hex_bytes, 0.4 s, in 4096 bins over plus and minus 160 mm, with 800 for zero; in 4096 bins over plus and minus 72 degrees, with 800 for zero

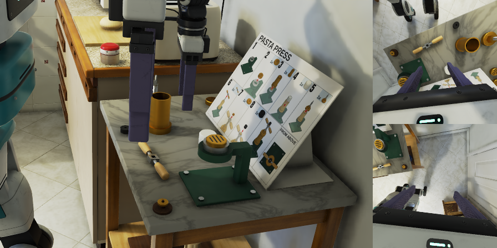R -38 286 599, 0 100 0, 3 0 -100, 128. L 37 487 1096, 0 100 -1, -10 1 100, 82. Base. Camera 658, 4 45 89, 100 -8 0

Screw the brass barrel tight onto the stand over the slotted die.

800800800800800800000973CF58F67FD7F64E65BE800800800
